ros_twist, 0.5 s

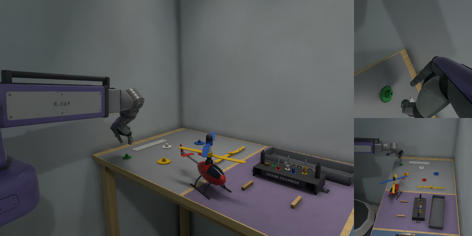R 623 147 76, 38 3 -93, -8 100 0, 15, tips 15 24 122, 15 71 123, 6 36 87, -9 32 78, -18 32 70. Base. Camera -100 -628 399, 80 56 -22, 57 -82 -3

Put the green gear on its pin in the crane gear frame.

twist: {linear: {x: -0.002, y: -0.003, z: -0.013}, angular: {x: 0.01, y: 0.00, z: 0.01}}
gripper: {position: 0.014}
thumb: {thumb_x: 0.000, thumb_y: 0.000, thumb_z: 0.000}
index: {index_x: 0.000, index_y: 0.000, index_z: 0.000}
middle: {middle_x: 0.000, middle_y: 0.000, middle_z: 0.000}
ring: {ring_x: 0.000, ring_y: 0.000, ring_z: 0.000}
little: {little_x: 0.000, little_y: 0.000, little_z: 0.000}
cmd_vel: {linear: {x: 0.000, y: 0.000}, angular: {z: 0.000}}
